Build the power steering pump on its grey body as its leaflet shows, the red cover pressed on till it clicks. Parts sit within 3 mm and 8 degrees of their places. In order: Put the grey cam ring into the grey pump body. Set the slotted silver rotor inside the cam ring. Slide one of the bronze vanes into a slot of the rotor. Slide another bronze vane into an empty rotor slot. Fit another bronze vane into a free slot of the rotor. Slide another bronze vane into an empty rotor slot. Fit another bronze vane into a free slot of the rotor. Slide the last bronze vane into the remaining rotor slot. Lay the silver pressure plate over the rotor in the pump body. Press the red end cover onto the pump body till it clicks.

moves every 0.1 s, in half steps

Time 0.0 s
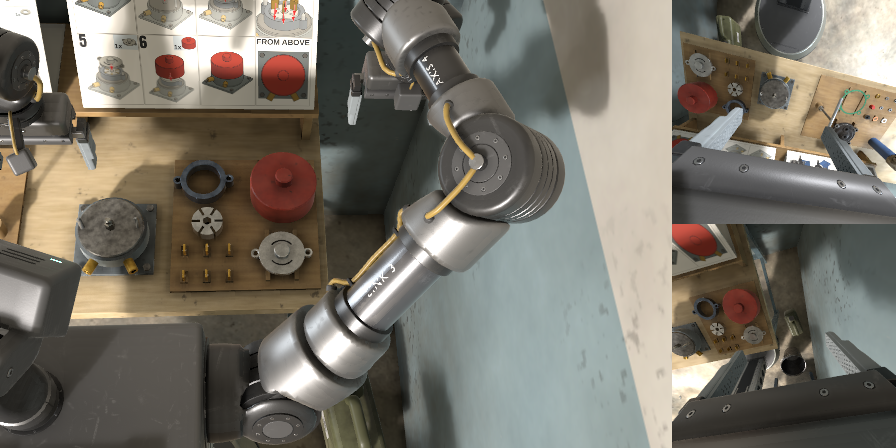C565 R541720397500600500600500507110e554648335 L422715367500600500400500493110e369630325

hold
R494500494
R487500486e500494487
R472498467e502486471
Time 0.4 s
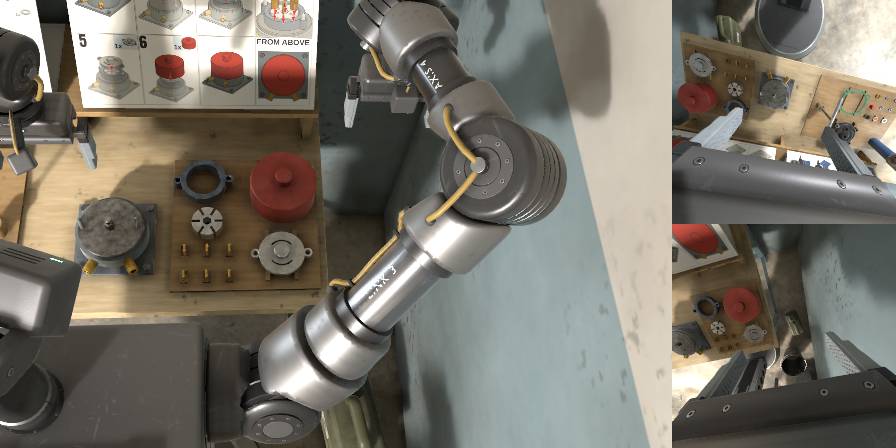C565 R539720395500600500600500507110e555648334 L422716367500600500400500493110e369630325

R456498447e509484462
R444498436
R443500433
R452500445
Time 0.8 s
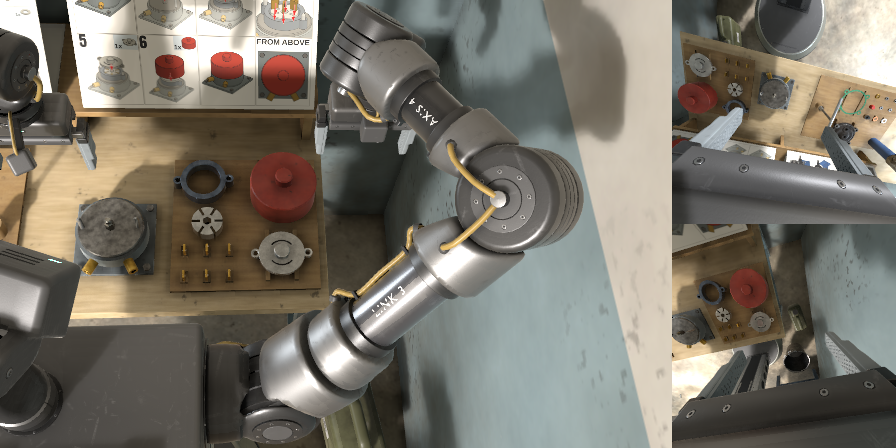C565 R528720382501600501600499507110e557645326 L422715367500600500400500493110e369630325

R467500464
R483500482
hold
hold
hold
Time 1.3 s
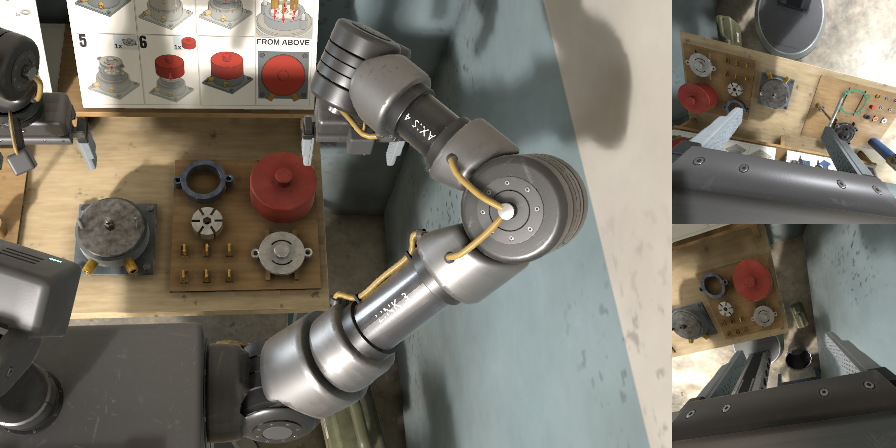C565 R525720378500600500600500507110e558645324 L422715367500600500400500493110e369630325

B500500496
B500500485
B500500471
R504500497 B500500457
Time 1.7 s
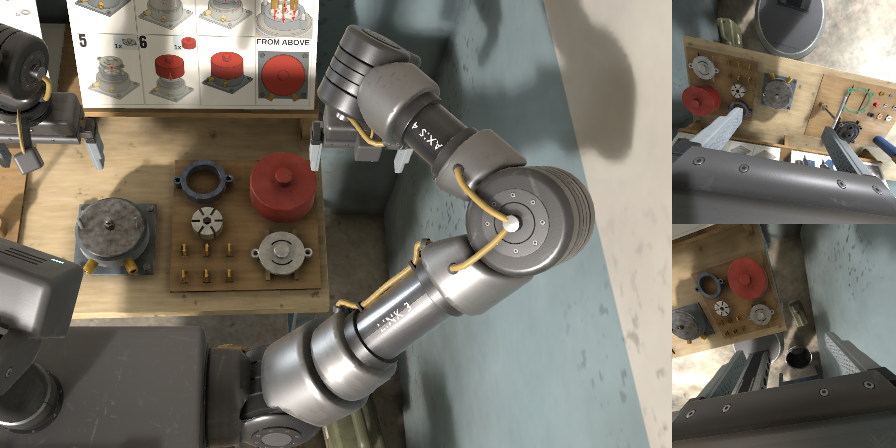C565 R529720375500600500600500503110e560645319 L426715368500600500400500497110e371630328

B500500446
L504500497 B500500437
L503500499 B500500431
R499498497 B500500428
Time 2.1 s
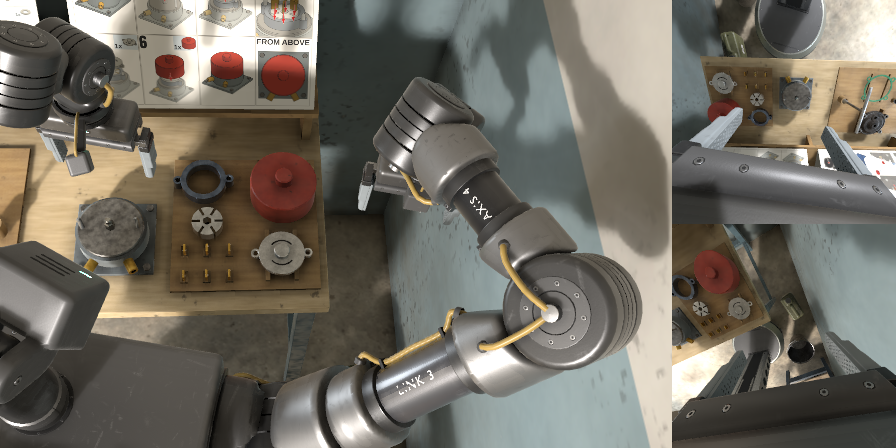C565 R545720359500600500599500487110e567645295 L442716368500600500401500513110e383630340

B500500428
B500500433
B500500439
B500500448
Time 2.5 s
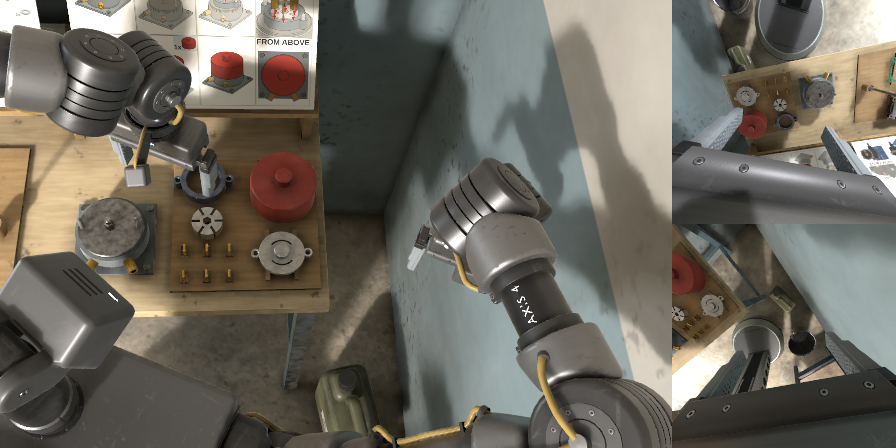C565 R561720334500600500594500466110e569645268 L462715365500600500406500534110e398630350

B500500460
L497500501 B500500474
R498500504 B500500488
R497500505 L496500503
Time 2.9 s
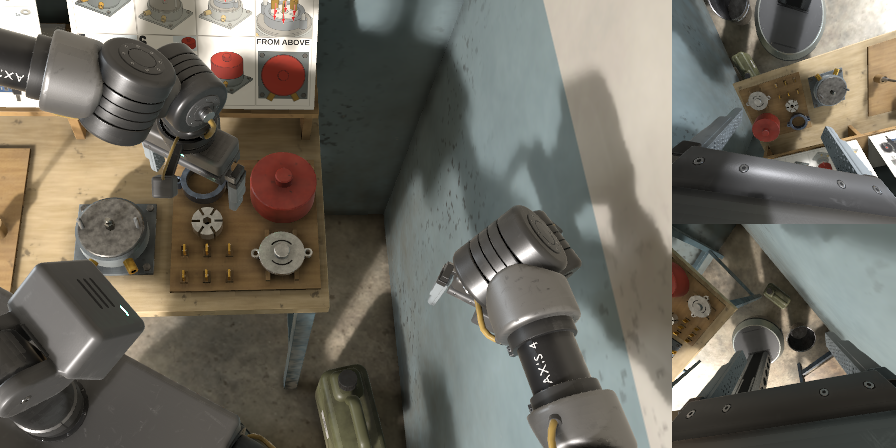C565 R567720320500600500590500456110e568645256 L472715362500600500410500544110e405630353

hold
hold
hold
hold
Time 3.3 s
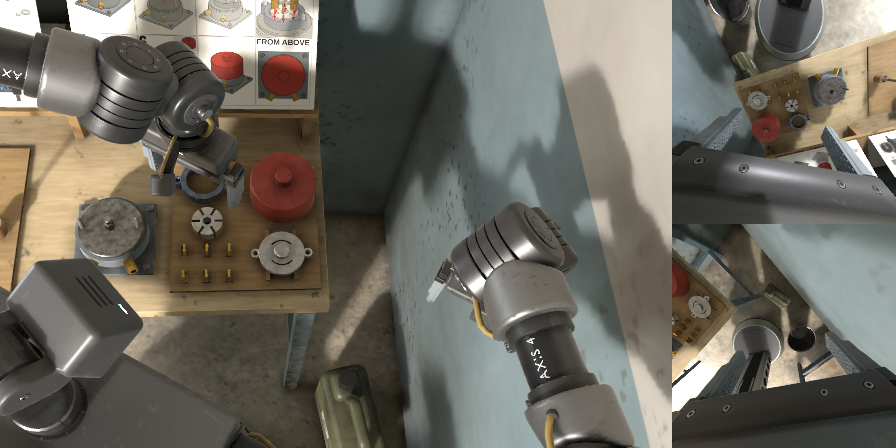C565 R566720321500600500590500456110e568645257 L472715363500600500410500544110e405630353

hold
L501502503500496500500
L502506508498488499500
L503510515499476497500
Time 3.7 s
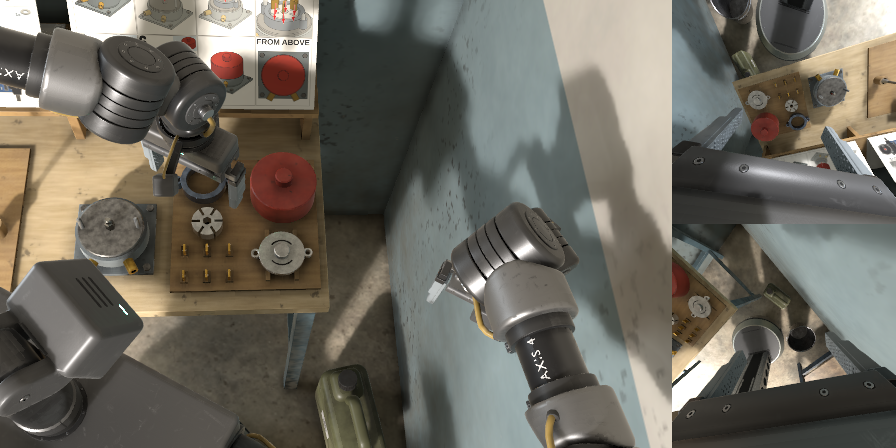C565 R566720321500600500590500456110e568645257 L472716363500600500409500540110e405630354

L507512522499466497500
L508518527497456496500
L511524535497446496500
L510530541497438496500
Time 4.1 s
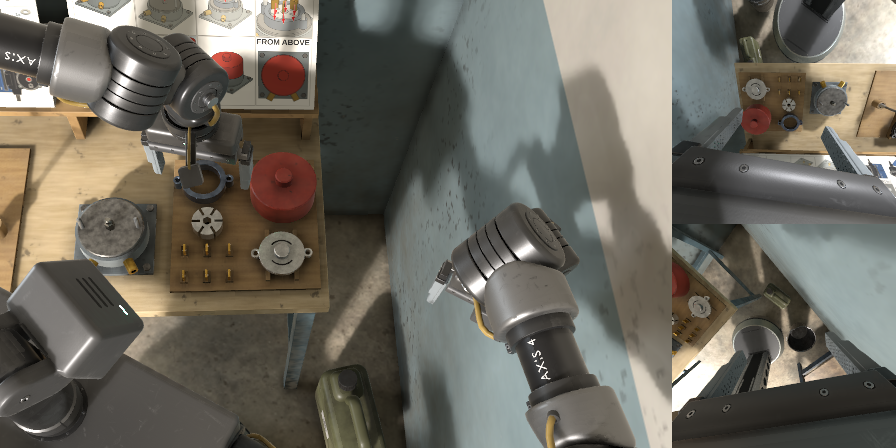C565 R567720321500600500590500456110e568645257 L474719368503600499401503515110e406634360

L510534544496430495500
L509540548495424497500
L504544552495418497500e508534545
L501550553496414500500
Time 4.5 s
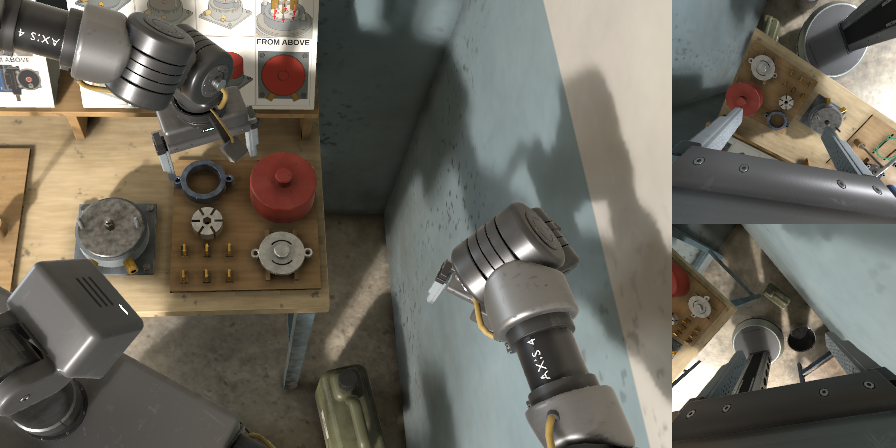C565 R567720321500600500590500456110e568645257 L476728379506600497411504455110e408641371

L500554555496410500500
L498558555496408500500
L493562555495406502500
L488564552495408502500
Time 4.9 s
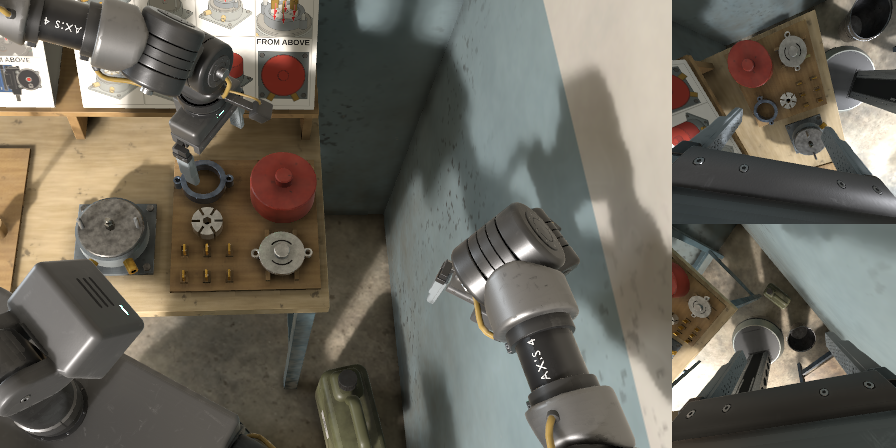C565 R567720321500600500590500456110e568645257 L475741391507600498458501409110e409651382

L484564551495410504500
L480562546497414505500e504544536
L480562542499420506500
L479558534500428504500
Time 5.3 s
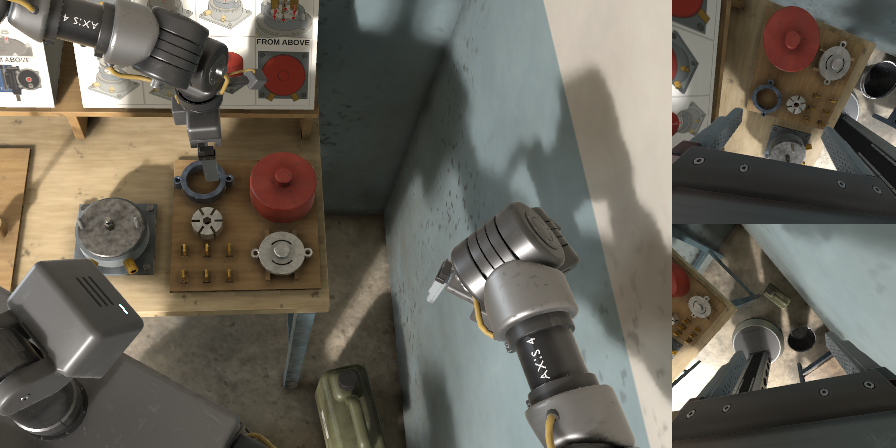C565 R567720321500600500590500456110e568645257 L471754401504600498521498402110e410661391

L480554530500434504500
L479546527500442504500
L482538522500454504500
L485530515501464503500
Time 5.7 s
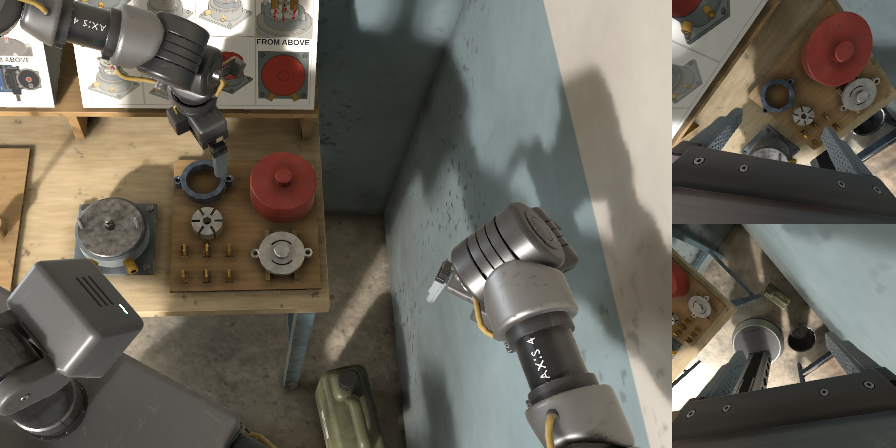C565 R566720321500600500590500456110e568645257 L467764406502600499557498418110e409670396

L488524510501472503500
L494514506501484503500
hold
L500500500
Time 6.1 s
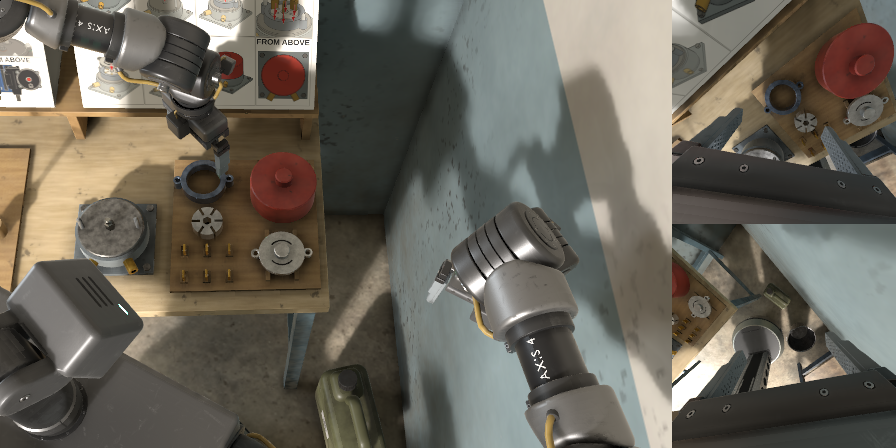C565 R566720321500600500590500456110e568645257 L466768408500600500570500429110e409672398

hold
hold
L497512501500500500488
L499528502500502500500
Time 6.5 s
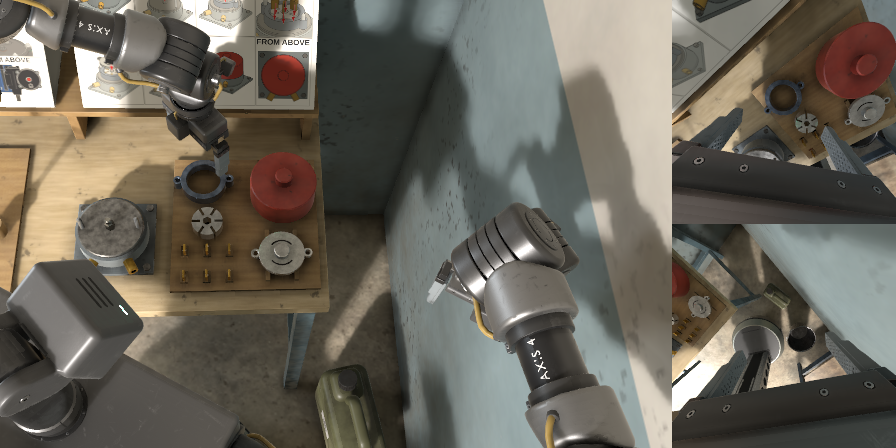C565 R566720321500600500590500456110e568645257 L465770408500600500570500428110e409673398

L499554502500506500500
L499574502501508498500
L499586502501508498500
L499582502501508498500e508564523
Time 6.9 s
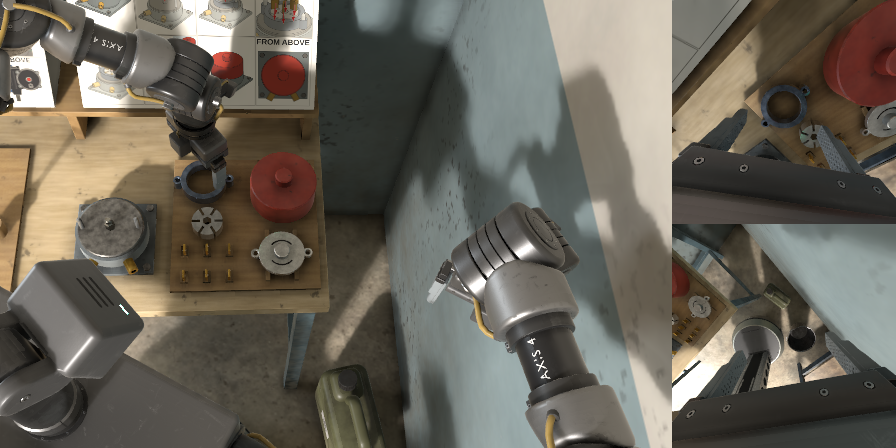C565 R567720321500600500590500456110e568645257 L465783409500600500566500425098e411682402

L499564502500506500500e504554518
L497540501500504500500
L500518500
hold
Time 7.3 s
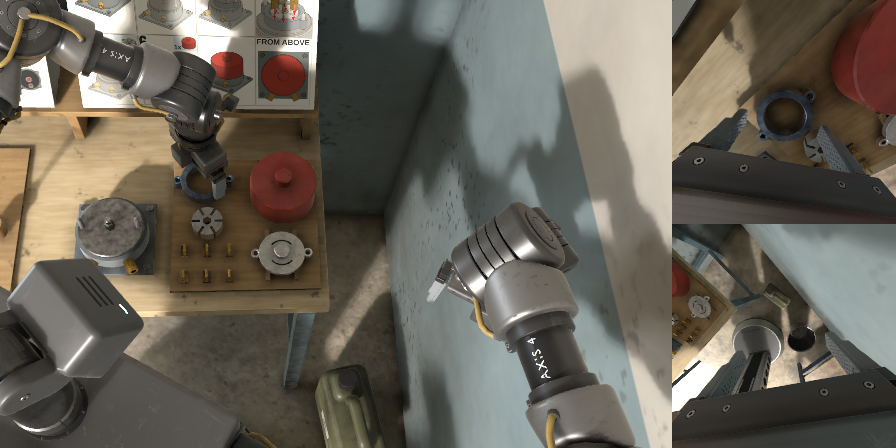C565 R567720321500600500590500456110e568645257 L465793409500600500564500423098e412691404

hold
hold
L500504500
L500510500
L500518500
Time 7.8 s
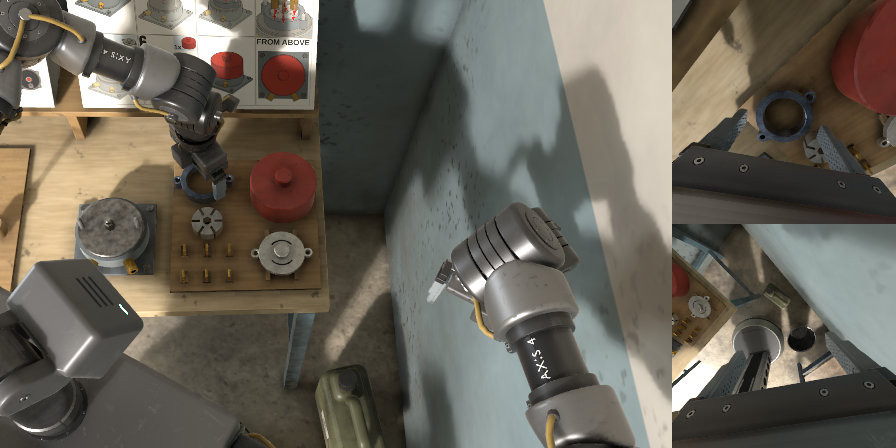C565 R566720321500600500590500456110e568645257 L465794409500600500564500423098e413691404

L500524500
L500528500
L500526500
L500520500
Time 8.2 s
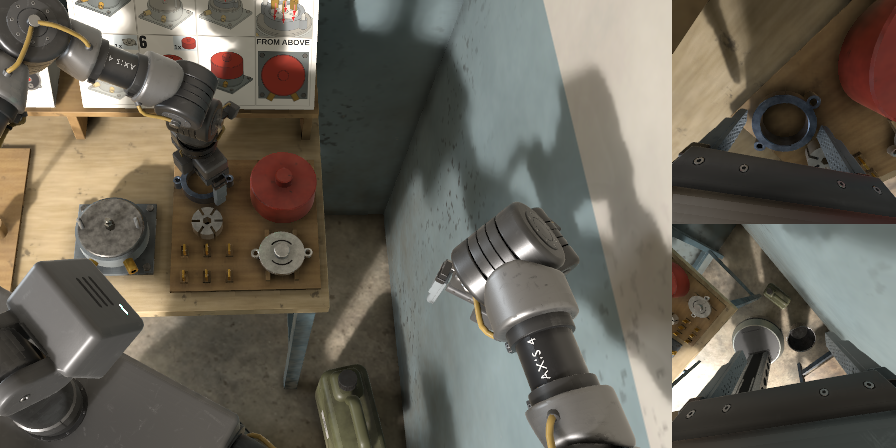C565 R567720321500600500590500456110e568645257 L465800409500600500564500423098e414695405

L500512500
hold
hold
L501500498500500500460
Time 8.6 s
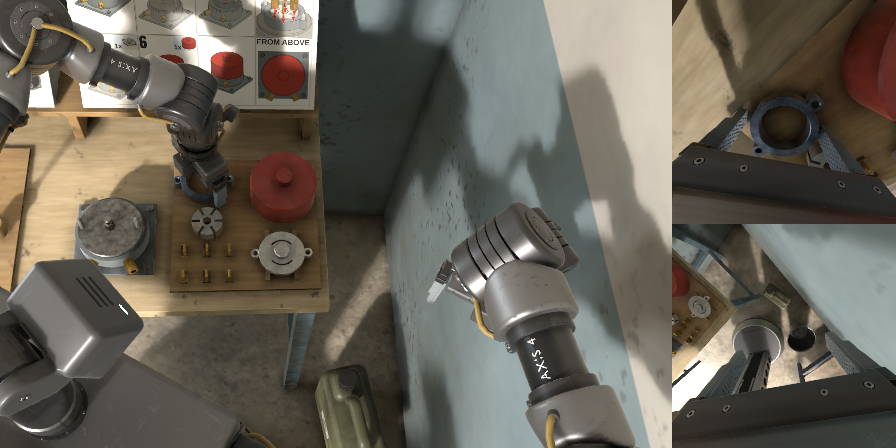C565 R567720321500600500590500456110e568645257 L465801409500600500564500423098e414697405

L501500498500500500460
L500500500500500500460
L500498500500500500460
L500498500500500500490
L500498500500500500490
L500498500500500500490
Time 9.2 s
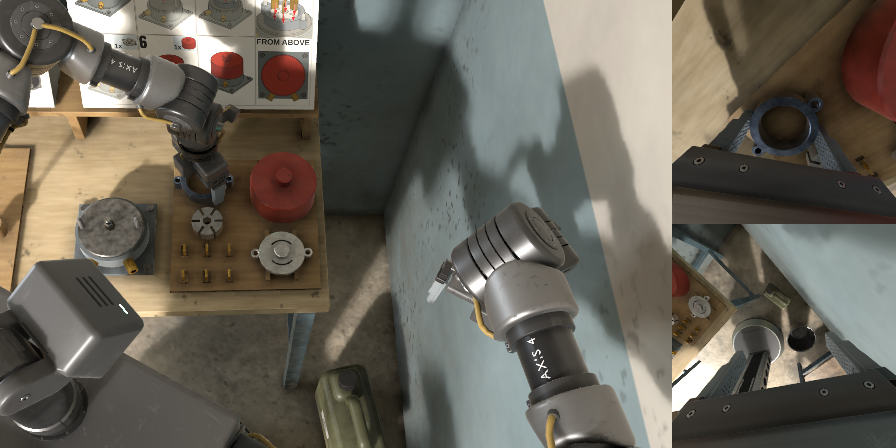C565 R567720321500600500590500456110e568645257 L465801409500600500564500423083e414697405

L500492500
L498484499
L494466494
L486450488500502500500
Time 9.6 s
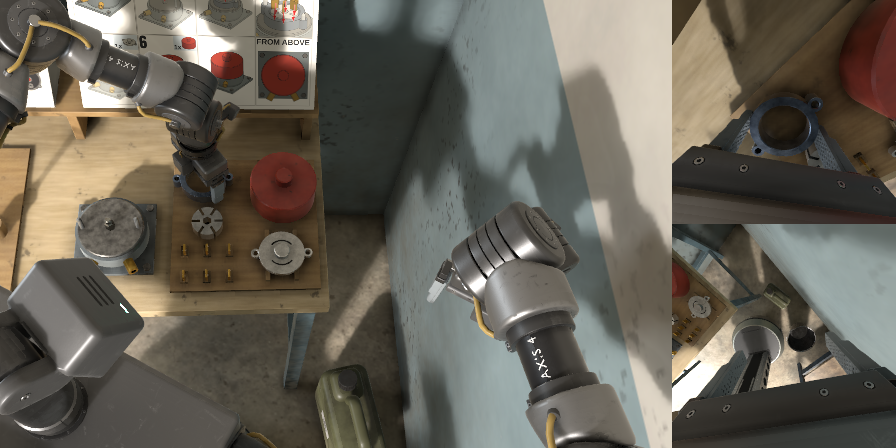C565 R567720321500600500590500456110e568645257 L465798408500600500564500423083e413694405

L471434478
L457430466
L443432454500502500500e440442493
L430438444e435446490
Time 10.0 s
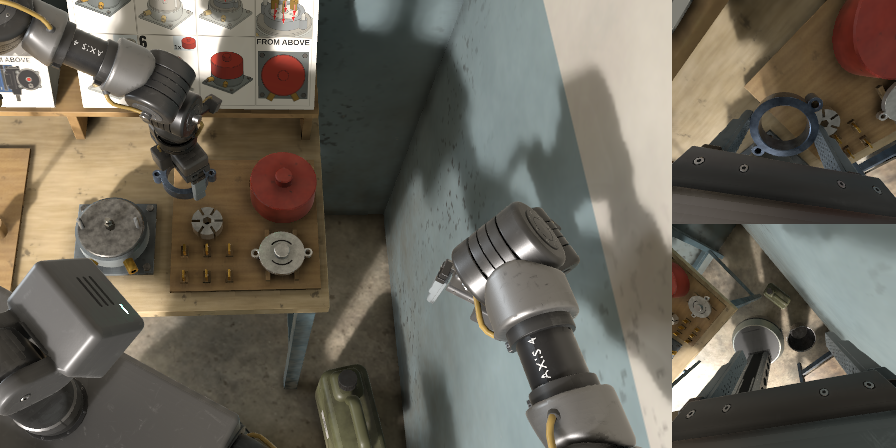C565 R567720321500600500590500456110e568645257 L456785402500600500563500422083e403683404

L425450437e430454490
L419462434500502500500e430464490
L418478433e436476493
L418490436497502501500e442486494
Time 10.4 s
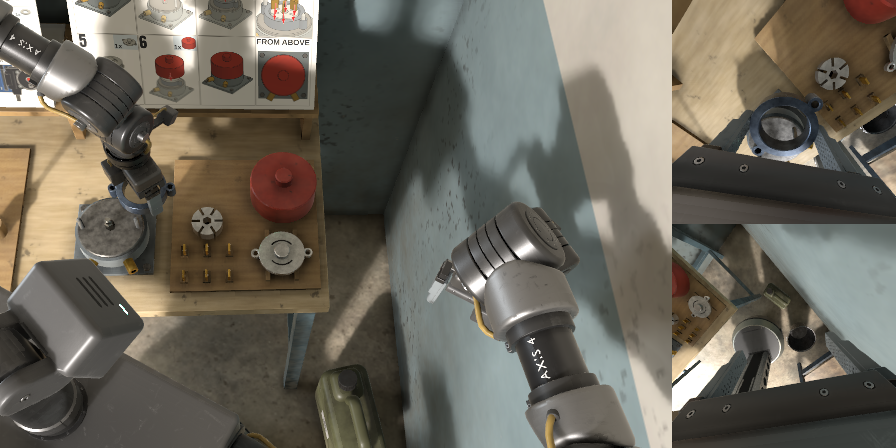C565 R567720321500600500590500456110e568645257 L440777388501600501562500421083e389676402

L432502445e456496497
L446506457e472502497
L467508473
L484506487
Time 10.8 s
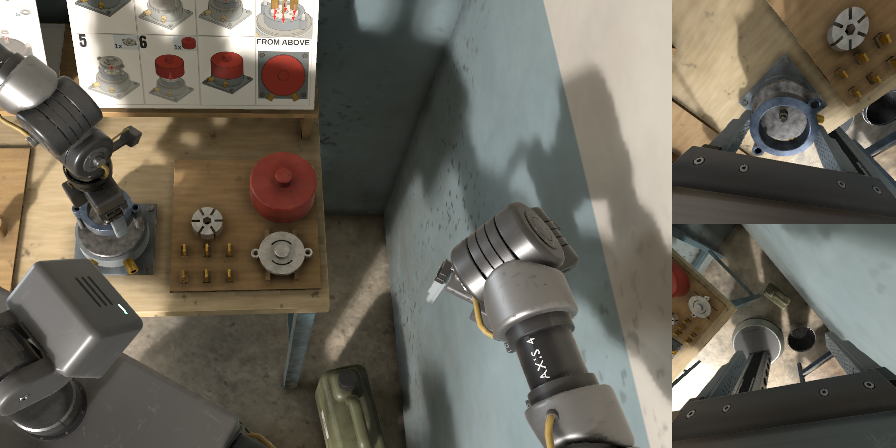C565 R566720321500600500590500456110e568645257 L429778380501600500561500421083e382676402

hold
L499500497
hold
hold
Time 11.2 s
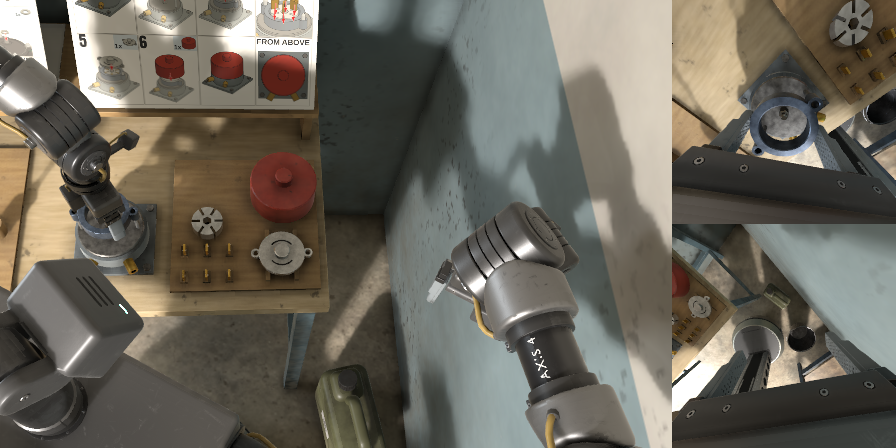C565 R567720321500600500590500456110e568645257 L428779379500600500561500421083e382676402

hold
L500498500
L498502499
L498504499
L500506500
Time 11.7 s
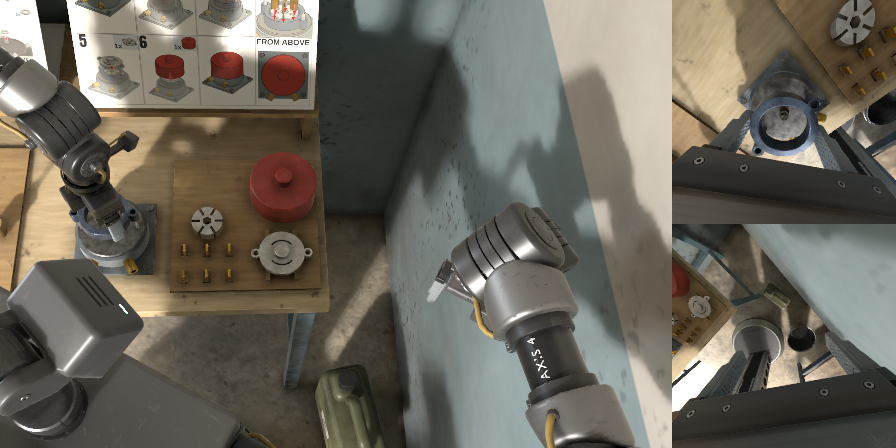C565 R566720321500600500590500456110e568645257 L428780379500600500561500421083e382677402

L500504500
L501504498500502500500
L501506498
L500508500
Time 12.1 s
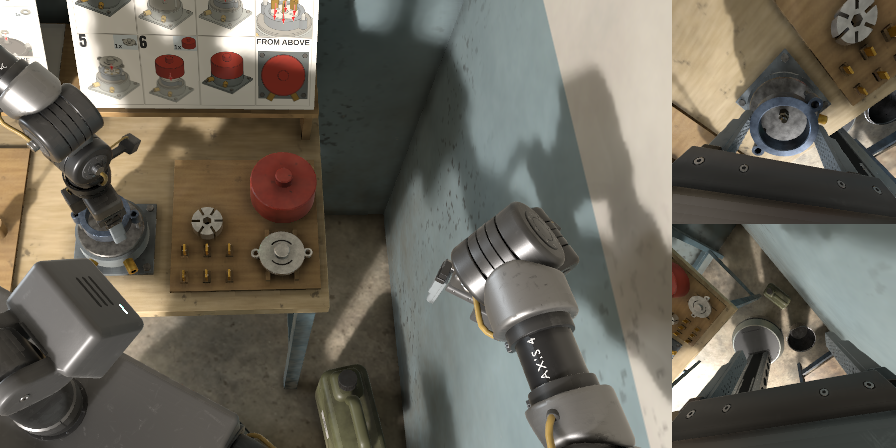C565 R566720321500600500590500456110e568645257 L428782379500600500561500420083e383679403

L498508499
L498510499
L498510499
L498510499
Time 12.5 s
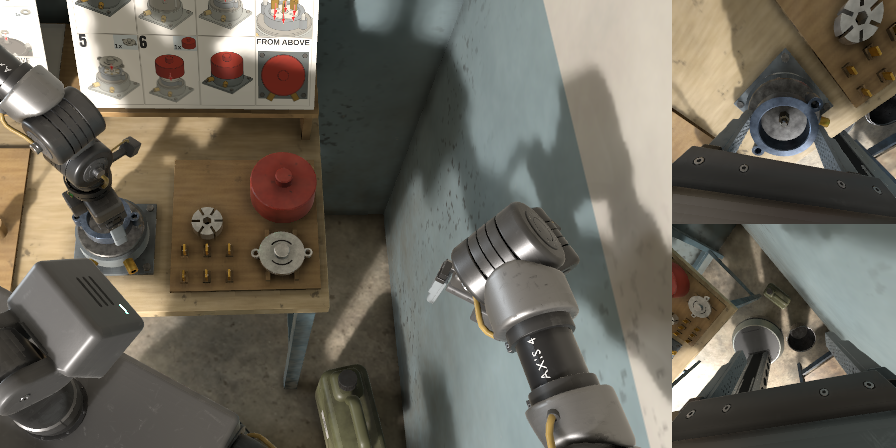C565 R567720321500600500590500456110e568645257 L428784379501600500561499421083e383681404

L498508499
L498508499
L498508499
L498510499
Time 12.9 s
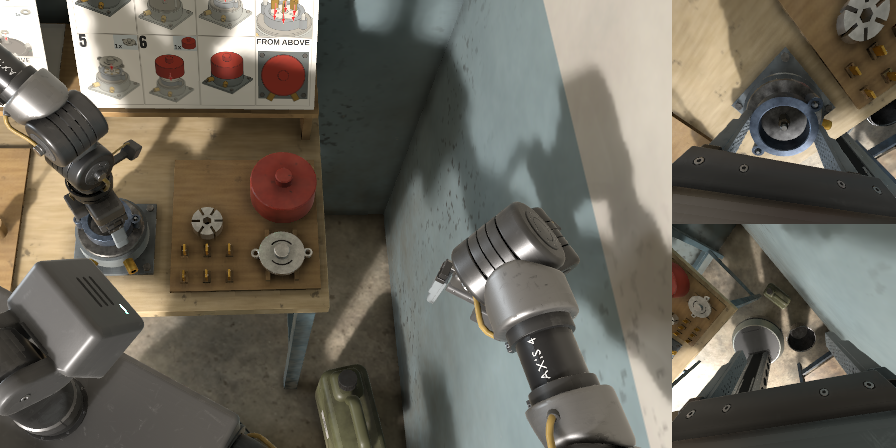C565 R567720321500600500590500456110e568645257 L428786379501600500561499421083e384683405

L498510499
L498510499
L498506499
L498506499502500501510
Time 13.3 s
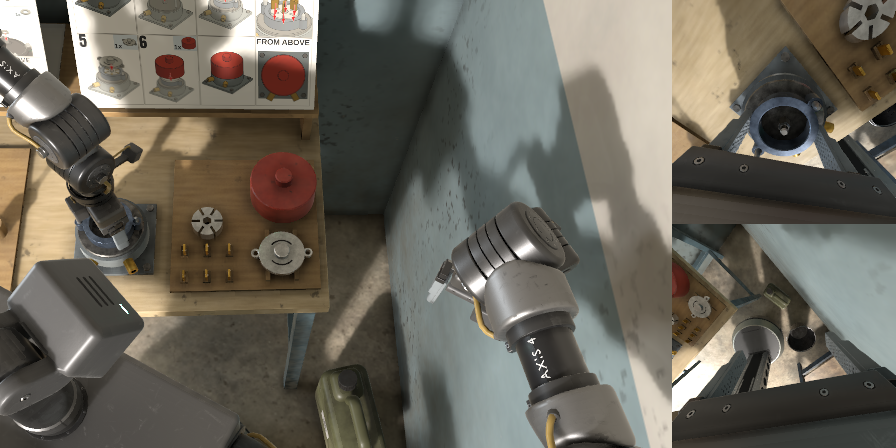C565 R567720321500600500590500456110e568645257 L428789379501600500561499421083e384685406

hold
hold
hold
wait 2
L500492500
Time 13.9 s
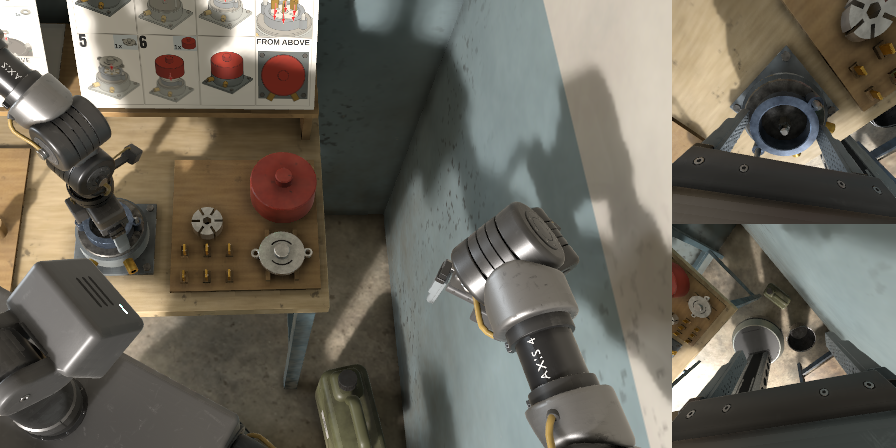C565 R566720321500600500590500456110e568645257 L428789378500600500561500421093e385686406

L503480499
L509464500500496500500
L519452503500490500474e503454481
L547458509498484499500e528458481
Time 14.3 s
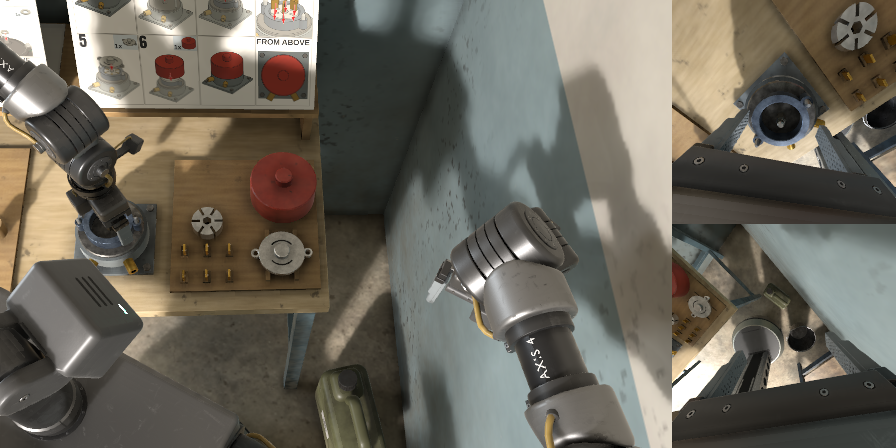C565 R566720321500600500590500456110e568645257 L431781379500600500564500424093e385679404

L573470516498480499500
L593486520499478502500
L606500522500478500500
L602518521500478500500
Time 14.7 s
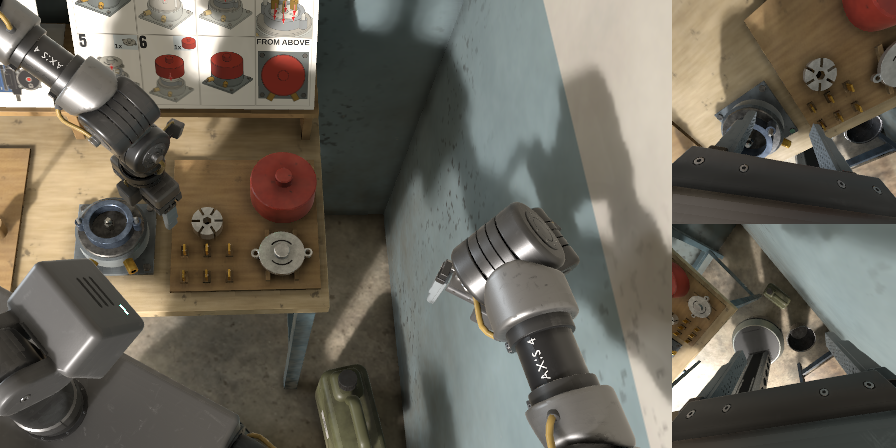C565 R567720321500600500590500456110e568645257 L451779383500600500576500435068e399676402

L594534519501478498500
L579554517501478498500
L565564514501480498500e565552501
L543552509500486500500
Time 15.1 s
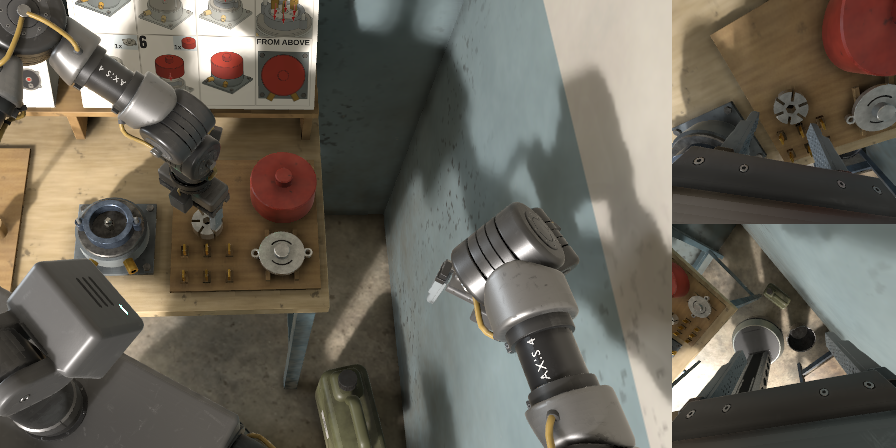C565 R567720321500600500590500456110e568645257 L467790387500600499585500447067e416686402

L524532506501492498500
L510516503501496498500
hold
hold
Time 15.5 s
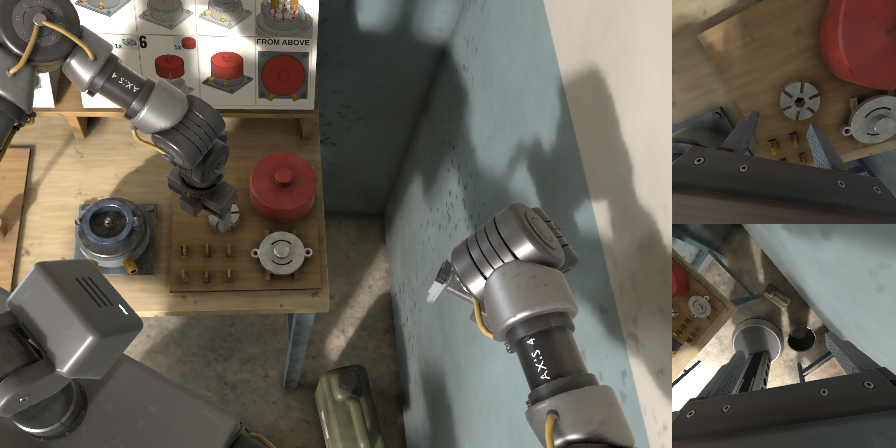C565 R566720321500600500590500456110e568645257 L469793387500600500586500449067e419689402

hold
hold
L511490506
L520480513
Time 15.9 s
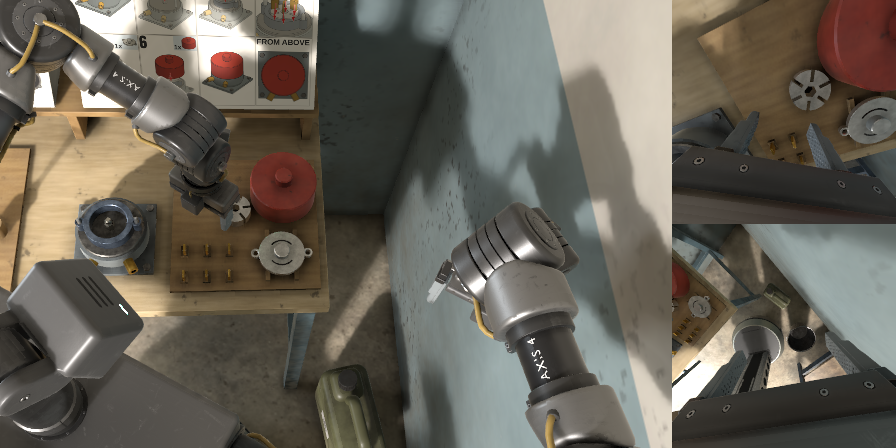C565 R566720321500600500590500456110e568645257 L470792388500600500586499449067e419689401

L533472520
L540474523
L534498518
L518522509
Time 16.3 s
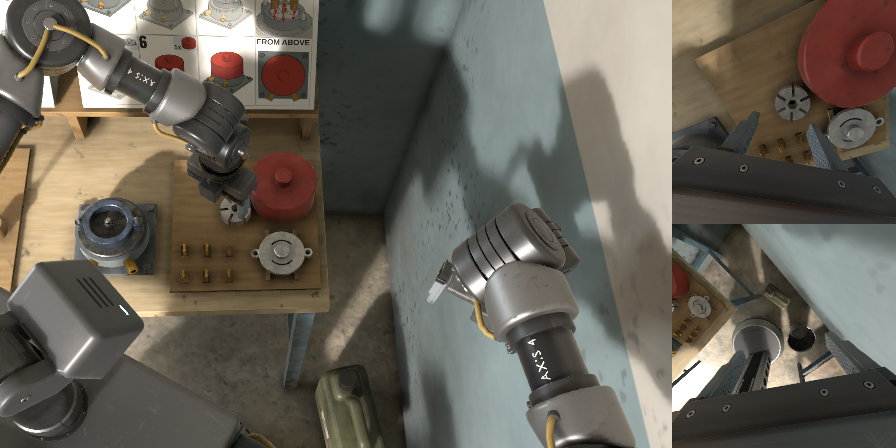C565 R567720321500600500590500456110e568645257 L477789392500600500586500449067e424688399

L505530503
L501522503
hold
L498502499
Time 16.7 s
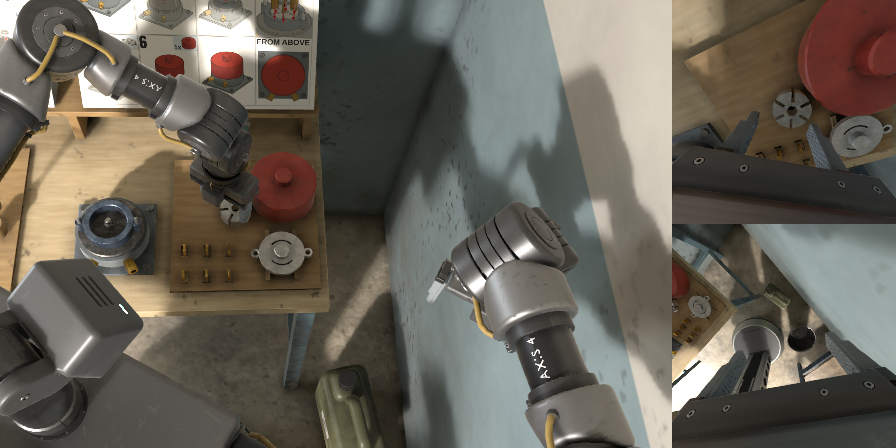C565 R566720321500600500590500456110e568645257 L478793392500600500586500449067e425691400

hold
hold
L500494500
L502486501
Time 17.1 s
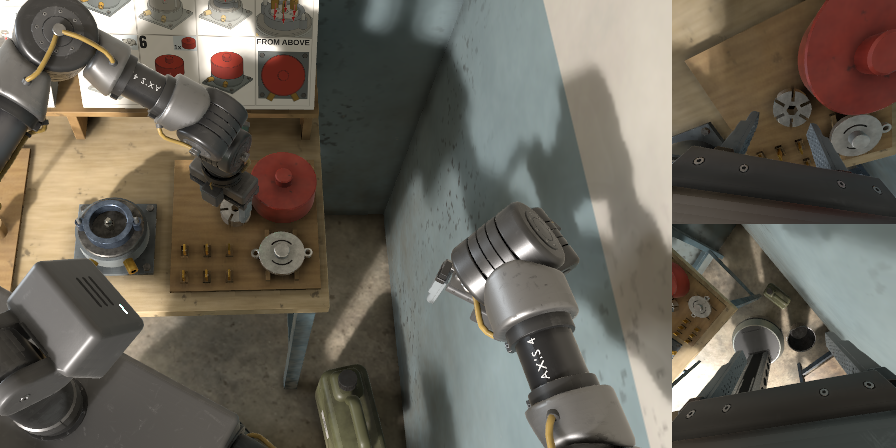C565 R567720321500600500590500456110e568645257 L477793392500600500586500449067e425691400

L505478503500498500500
L509474505500496500500
L512482507502492501500
L514496508500492500500
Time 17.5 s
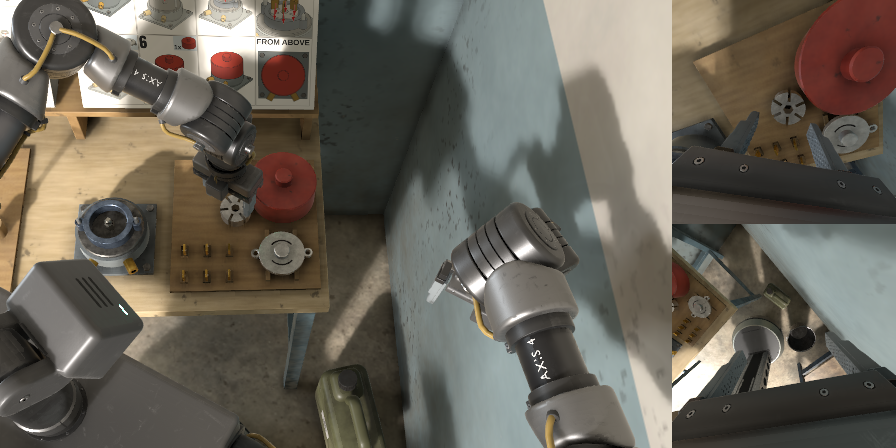C565 R566720321500600500590500456110e568645257 L480788394500600500588500453067e425688399

L514512508500492500500
L509524505500494500500
L504524502500496500500
L500516500
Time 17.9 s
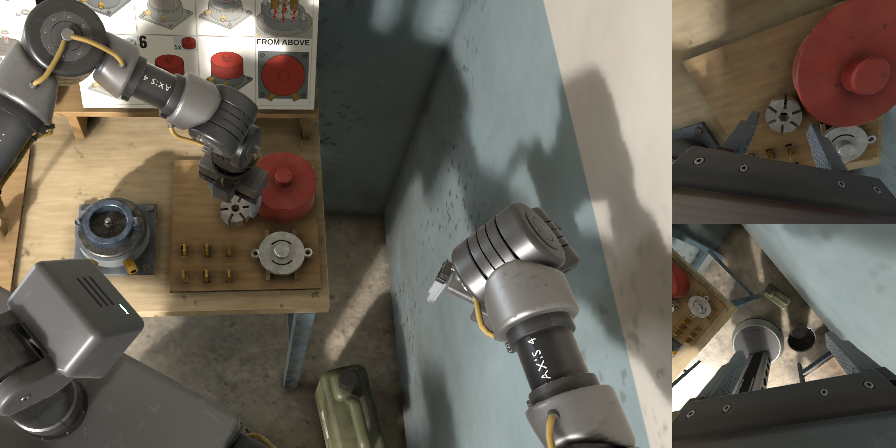C565 R567720321500600500590500456110e568645257 L481792394500600500590500456067e428692399

L500508500
hold
hold
L500506500e504496497
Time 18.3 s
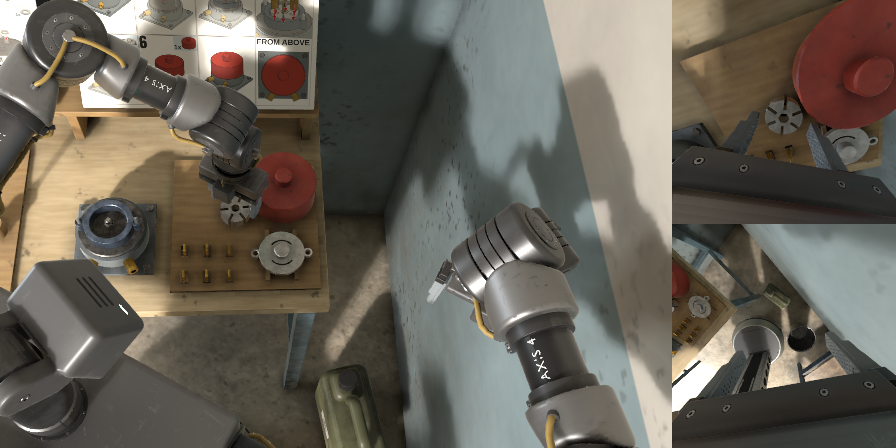C565 R567720321500600500590500456110e568645257 L481793394500600500590500456067e428693399

L500512500e505502498
L500518500500498500500
L500524500
L499520502
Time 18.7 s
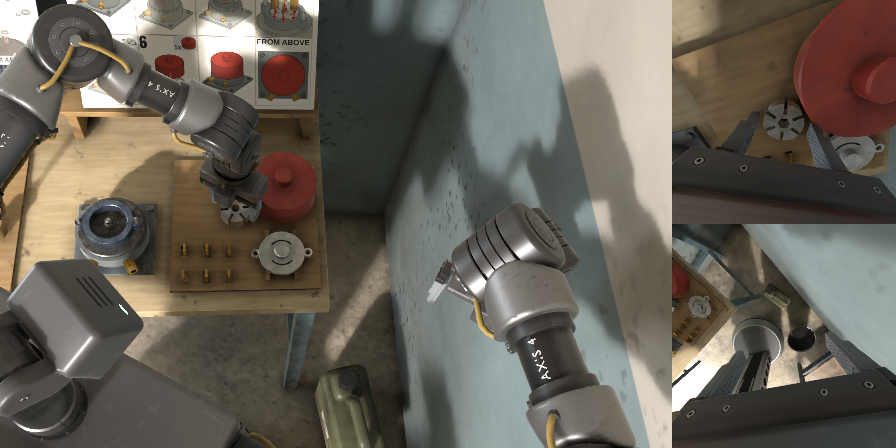C565 R567720321500600500590500456110e568645257 L481797394500600500590500457067e429695399

L499512502
L500506500
hold
hold
L500500500500500500460
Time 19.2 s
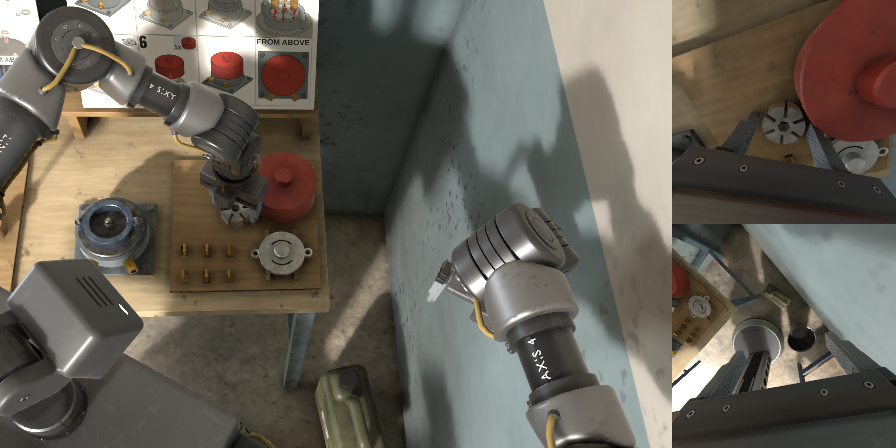C565 R567720321500600500590500456110e568645257 L481799395500600500590500457067e429696399

L500500500500500500460
L500498500500500500460
L500498500500500500490
L500498500500500500490
L498492499500500500490
